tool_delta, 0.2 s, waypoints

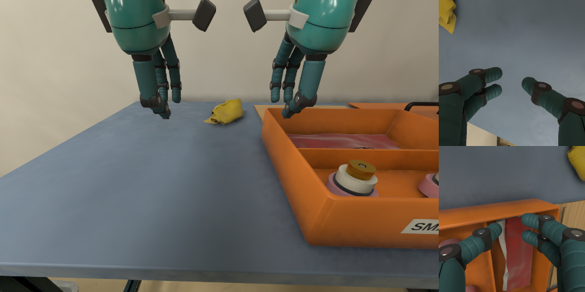R 111 72 273, 1 92 38, 0 -38 92, 23, tips 0 -21 145, 12 19 146, -12 19 146. L -87 72 271, 0 92 38, 0 38 -92, 23, tips 0 21 145, 12 -19 146, -12 -20 146. Base. Head 0 30. Camera 201, 0 50 87, 100 0 0

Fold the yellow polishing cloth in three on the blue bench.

R499498498500500500499t500500500i500500500m500501500 L501502498500500500501t500501500i500500500m500500500 B528497484
